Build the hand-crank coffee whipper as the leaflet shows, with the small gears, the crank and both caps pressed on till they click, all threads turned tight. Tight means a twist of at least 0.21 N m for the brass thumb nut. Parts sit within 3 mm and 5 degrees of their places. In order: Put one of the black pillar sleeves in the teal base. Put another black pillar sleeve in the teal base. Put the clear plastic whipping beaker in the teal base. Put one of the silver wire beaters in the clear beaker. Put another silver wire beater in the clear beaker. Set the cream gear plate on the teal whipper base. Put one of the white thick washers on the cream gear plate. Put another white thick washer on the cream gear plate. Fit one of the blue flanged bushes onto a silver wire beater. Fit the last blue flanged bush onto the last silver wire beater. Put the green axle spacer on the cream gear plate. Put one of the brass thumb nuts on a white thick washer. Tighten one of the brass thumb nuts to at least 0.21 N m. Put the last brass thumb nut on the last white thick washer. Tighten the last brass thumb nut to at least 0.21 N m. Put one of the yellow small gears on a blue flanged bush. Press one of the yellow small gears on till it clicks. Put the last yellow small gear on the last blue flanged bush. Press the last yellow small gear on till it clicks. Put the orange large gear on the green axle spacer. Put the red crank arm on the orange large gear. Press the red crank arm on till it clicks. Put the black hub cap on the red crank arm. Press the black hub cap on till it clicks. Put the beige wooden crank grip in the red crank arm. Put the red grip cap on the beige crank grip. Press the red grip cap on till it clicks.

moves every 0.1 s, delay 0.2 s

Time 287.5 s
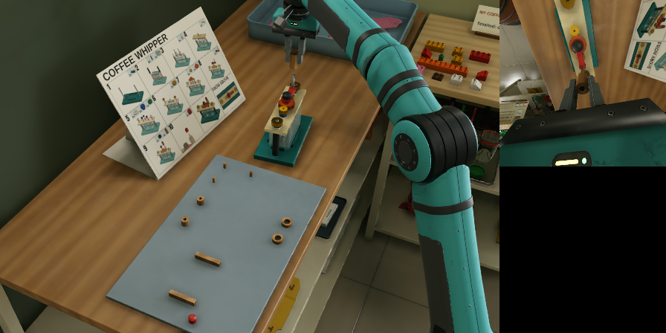C541 R530690569500600500405500532021

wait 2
R501502500498500501500
R501506501497500501500
R502511502496501501500
R502512501497501501500
R502512499498500501500
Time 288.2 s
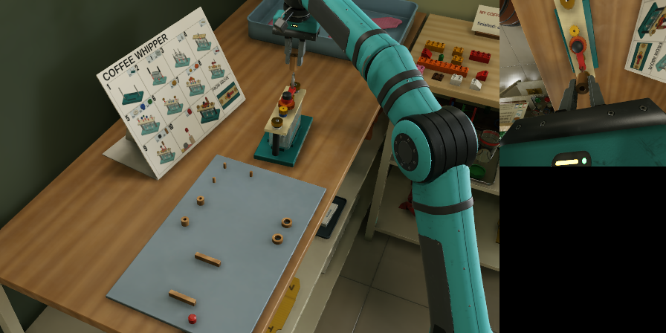C541 R530692569499600498405500532021

R501510498
R501506498
hold
R501500499
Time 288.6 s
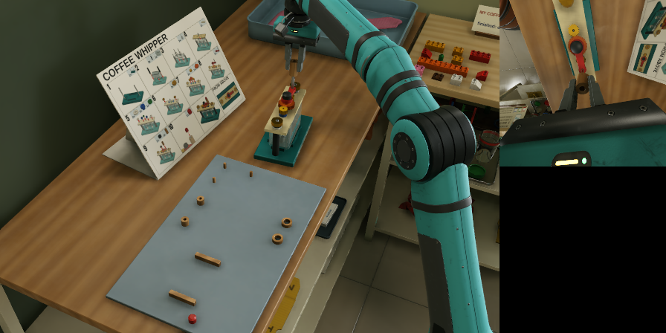C541 R530696570499600495405500533021

hold
hold
R501504499
R501510498
R501516498
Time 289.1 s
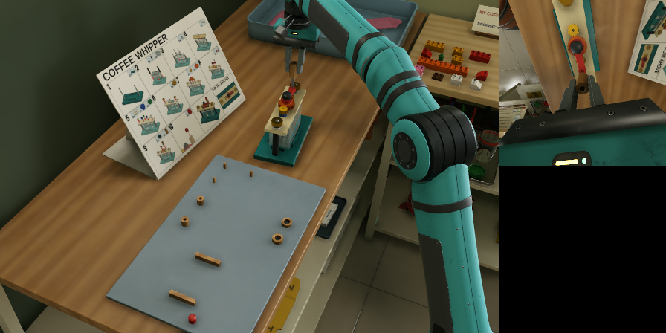C541 R530697570498600495405500533021

R500518498
R500517498
R500513498
R501507498
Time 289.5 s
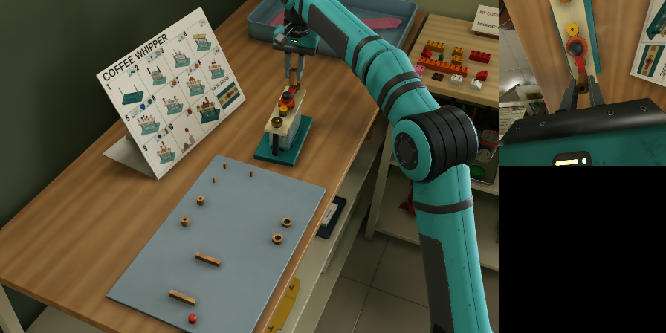C541 R530703569498600495405500533021

hold
hold
R501499499
hold
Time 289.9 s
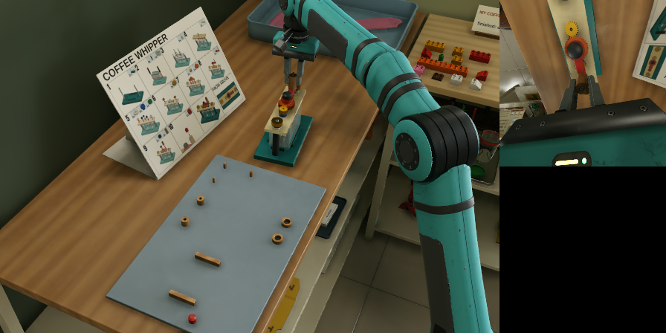C541 R530706569498600495405500533021

R501499499500500500513
hold
hold
hold
hold
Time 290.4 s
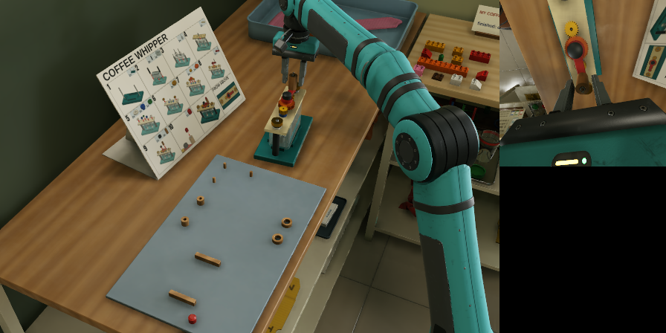C541 R530706569499600495405500533034

hold
R500483498
R499468493
R493461478
R487468460
R481483445501500500500
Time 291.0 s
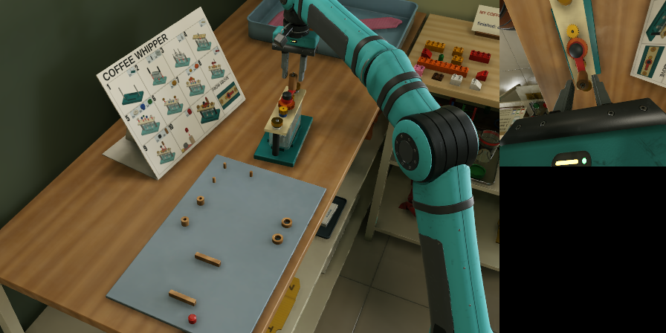C541 R530700568499600495405500533034

R479497437
R478507435
R478510435
R478510434
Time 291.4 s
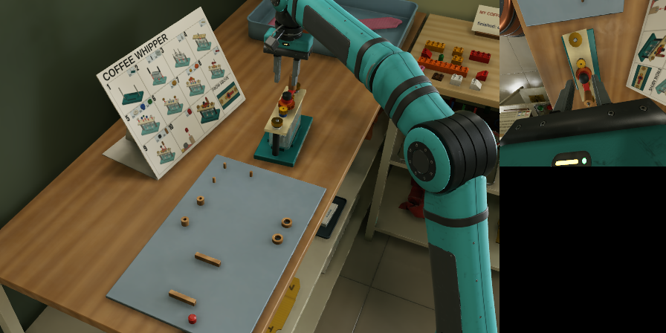C541 R523695550499600496406500533034

R478510434501500500500
R478509434
R478509435
R478509435
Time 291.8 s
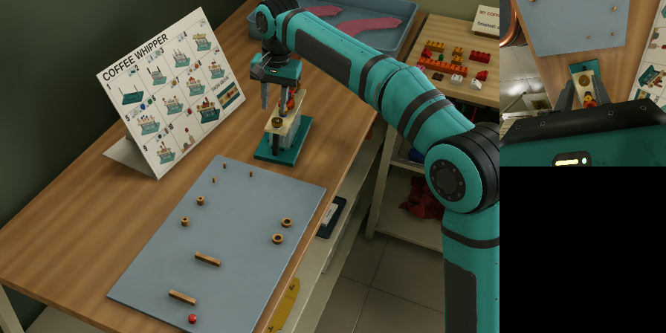C541 R515700527499600497406500533034

R478510435
R478510434500500500500
R478510434
R478510434
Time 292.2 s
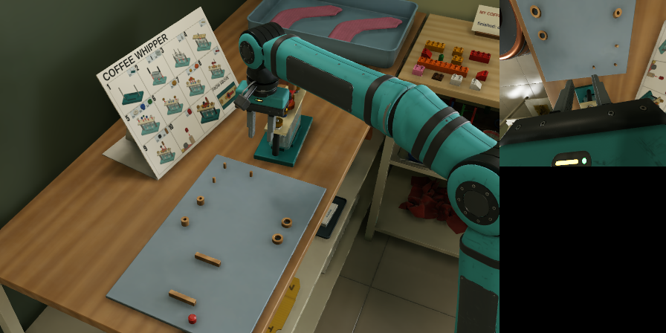C541 R507704504499600497406500533034

R478510435500500500500
R477510435
R477510435
R478510434500500500500
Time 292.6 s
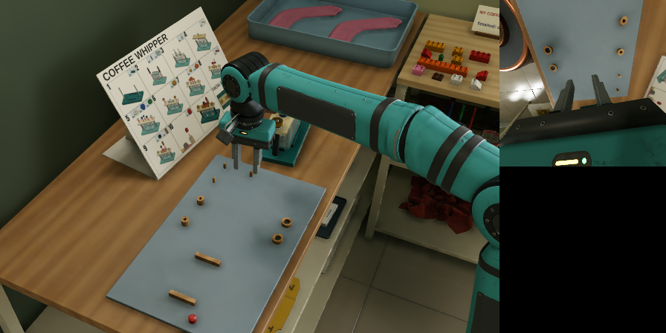C541 R498708482500600498406500533034

R478509435
R478509435
R477510435500500501500
R477510434501500501500
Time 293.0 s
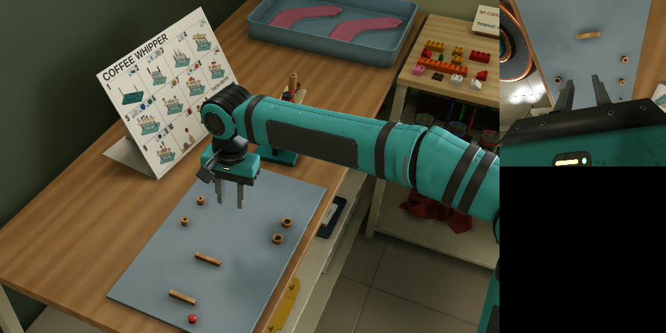C541 R490712459500600499406501533034

R477510434
R477510434
R478511436
R479513440500500500500
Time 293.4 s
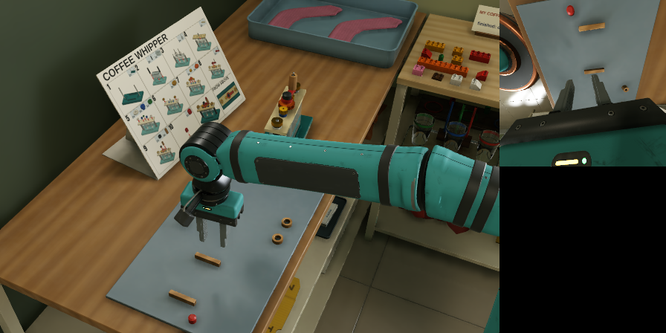C541 R482716436500600500406500533034

R482516447
R486524459
R490531471
R494532484
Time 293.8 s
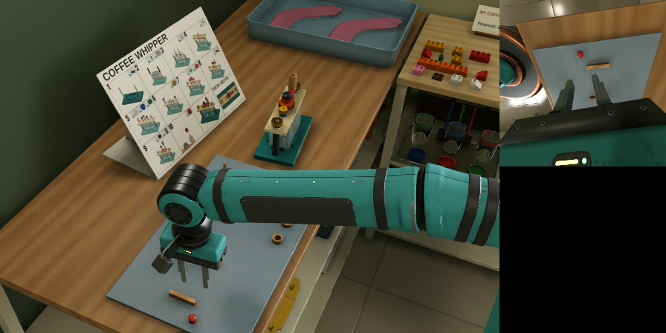C541 R474721416500600501406500533034

R497528492
R500516498
R501507500
hold
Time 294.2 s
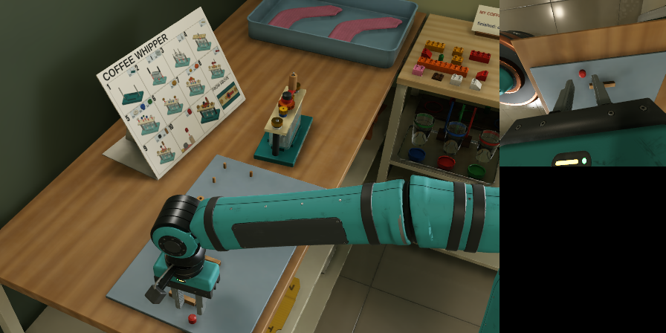C541 R472732410500600500406500533034

hold
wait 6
R501509500500500500497
R501519500
R501524500
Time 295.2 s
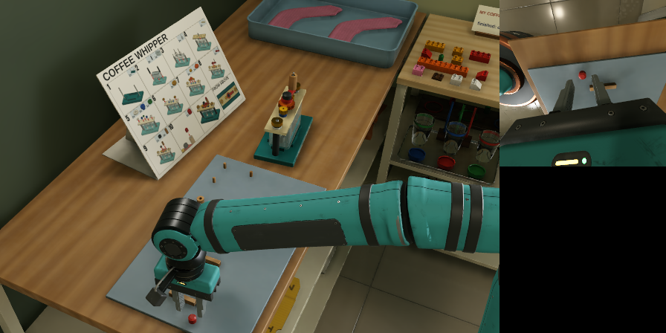C541 R472733411500600500406500533034

R501521500
R501512500
hold
hold
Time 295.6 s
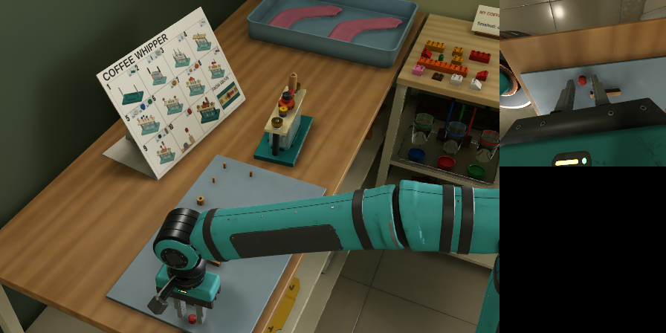C541 R472739411500600500406500533031

hold
R501499499500500500469
hold
hold
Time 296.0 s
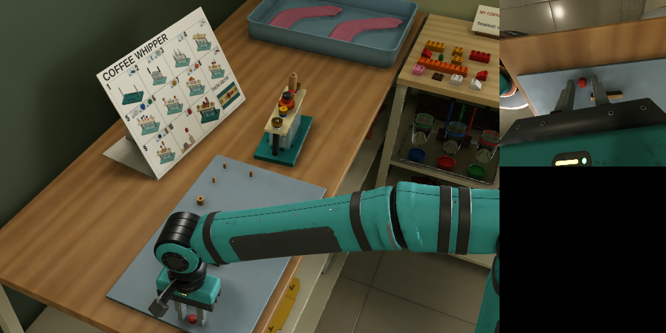C541 R472742411500600500406500533031

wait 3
R501484501
R502468504
R507455516
R512453530
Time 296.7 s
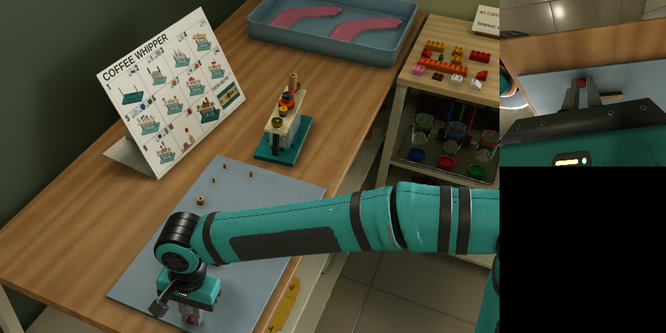C541 R472741411500600500406500533015

R517461546
R521470556
R522478561500500500500
R523481562
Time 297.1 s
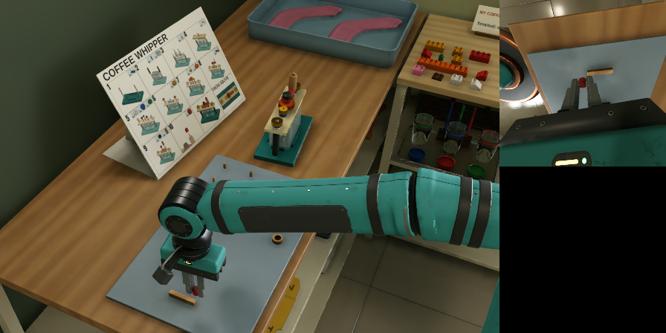C541 R475726420500600500406500533015

R523481563500500500500
R524481563500500500500
R524481563
R524481562
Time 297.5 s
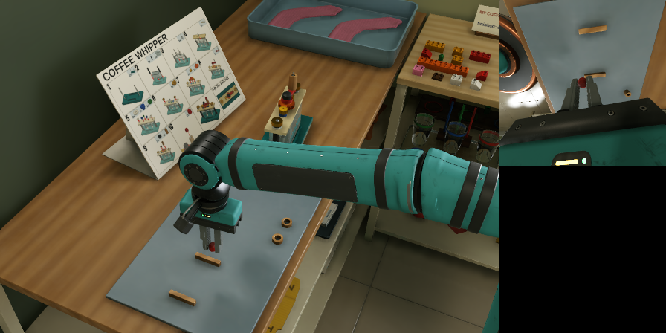C541 R483719441499600499406500533015

R523481562500500500500
R523481562
R523481563
R523482563
